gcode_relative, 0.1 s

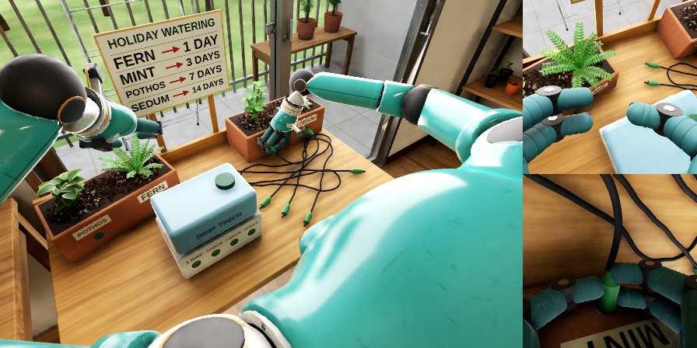R 586 -183 32, 11 36 -93, -16 93 34, 4, tips 0 -13 129, 12 7 130, -12 11 131. L 496 191 305, 61 -29 -74, -43 -90 0, 26, tips 0 22 129, 12 -21 130, -12 -21 130. Base. Camera 6 221 616, 61 -38 -70, -55 -83 -2

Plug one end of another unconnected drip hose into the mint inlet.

T1 G91 G1 X0.3 Y-0.4 Z0.2 A0.0 B0.0 C0.0 S22.5
T1 M100 (thumb) 0.0 -5.2 1.8
T1 M100 (index) 0.0 5.1 0.8
T1 M100 (middle) 0.0 4.9 1.2
T2 G91 G1 X0.0 Y0.0 Z0.0 A0.0 B0.0 C0.0 S25.6
M100 (base) -0.3 0.0 0.0
